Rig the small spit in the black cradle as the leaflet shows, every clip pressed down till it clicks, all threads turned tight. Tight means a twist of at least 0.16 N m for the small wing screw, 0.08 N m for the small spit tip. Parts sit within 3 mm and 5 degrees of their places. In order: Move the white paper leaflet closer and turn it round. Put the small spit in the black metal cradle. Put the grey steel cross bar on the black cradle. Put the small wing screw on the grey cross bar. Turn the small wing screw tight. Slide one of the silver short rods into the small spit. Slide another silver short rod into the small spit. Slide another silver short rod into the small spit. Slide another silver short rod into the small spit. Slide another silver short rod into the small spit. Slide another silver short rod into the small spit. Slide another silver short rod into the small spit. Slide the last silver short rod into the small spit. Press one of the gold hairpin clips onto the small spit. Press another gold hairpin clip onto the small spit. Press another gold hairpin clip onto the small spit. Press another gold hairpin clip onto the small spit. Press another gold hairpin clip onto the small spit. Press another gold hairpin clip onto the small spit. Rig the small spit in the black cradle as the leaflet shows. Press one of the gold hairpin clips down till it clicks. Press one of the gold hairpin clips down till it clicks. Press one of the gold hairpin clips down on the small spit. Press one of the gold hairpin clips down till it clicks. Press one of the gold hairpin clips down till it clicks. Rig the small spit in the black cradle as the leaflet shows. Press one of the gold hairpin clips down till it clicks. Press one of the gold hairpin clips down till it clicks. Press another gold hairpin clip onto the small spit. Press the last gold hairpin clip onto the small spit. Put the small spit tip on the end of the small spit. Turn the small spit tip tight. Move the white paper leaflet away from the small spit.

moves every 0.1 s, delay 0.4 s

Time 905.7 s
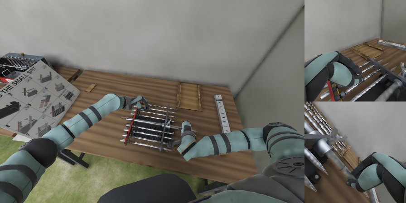C549 R545650330516592535516462591009t512527604i513549604m502550605e604592291 L494634351560578484461511409003t513469605i518453605m503453605e418593276

R501498501482501503500
R501498501482501503500
R501498501482500504500
R501498501482500504500
R501498500482500503500
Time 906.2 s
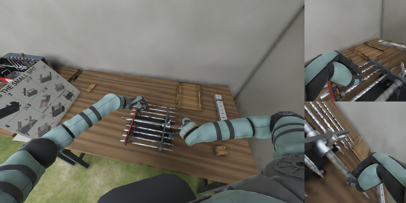C549 R545650330510599506518492598009t512527604i514549604m503549605e606583295 L494634351560578484461511409003t513469605i518453605m503453605e418593276

R501498500483500503500
R501500500487500503500
R500500499491501502500
hold
hold
